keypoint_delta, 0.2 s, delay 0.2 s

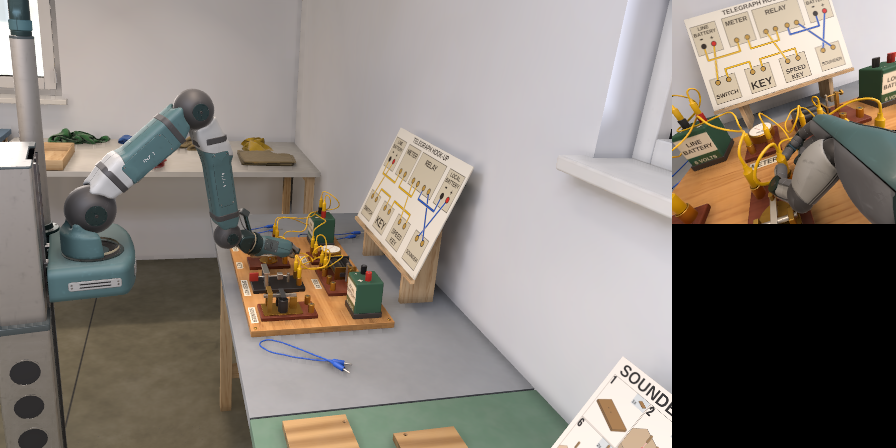R -100 690 1681, 20 54 82, 97 0 -24, 1, tips 18 34 106, 18 57 108, 6 44 69. Base. Camera 755, 2 33 94, 100 -7 0

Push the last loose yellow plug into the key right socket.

R500498500504499499495499501t501508496i502492496m500500496 B500500500
